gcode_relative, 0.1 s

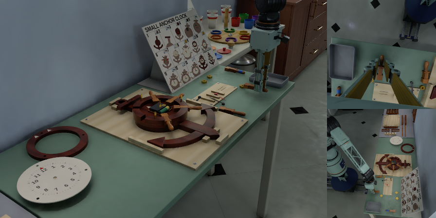R 689 -443 41, 0 0 -100, -1 100 0, 23. Base. Camera 175 898 657, 53 -71 -46, -80 -60 -1

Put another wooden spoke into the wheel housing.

G91 G1 X9.6 Y24.2 Z7.3 A0.1 B0.1 C-2.7 S0.0
